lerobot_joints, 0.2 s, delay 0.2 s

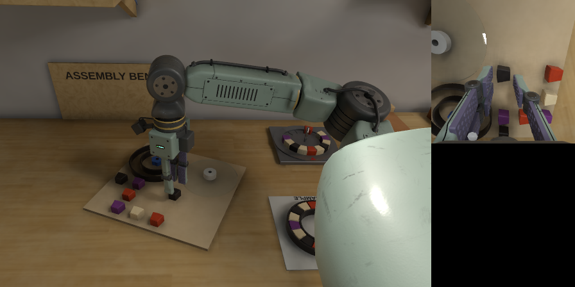R joints 12 105 -79 101 107 -98 -155, 596 318 59, 0 -1 -100, -92 39 0, 29. Torso joints 610. Base. Camera 44 261 543, 82 -5 -57, -4 -100 3
{"j1.pos": 11.8, "j2.pos": 105.2, "j3.pos": -79.4, "j4.pos": 100.7, "j5.pos": 107.1, "j6.pos": -97.6, "j7.pos": -155.4, "grip.pos": 24, "t1.pos": 610.0, "forward.pos": 0.0, "left.pos": 0.0, "turn_left.pos": 0.0}

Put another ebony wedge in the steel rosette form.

{"j1.pos": 11.9, "j2.pos": 104.6, "j3.pos": -79.7, "j4.pos": 101.2, "j5.pos": 106.5, "j6.pos": -97.1, "j7.pos": -155.1, "grip.pos": 24, "t1.pos": 610.0, "forward.pos": 0.0, "left.pos": 0.0, "turn_left.pos": 0.0}
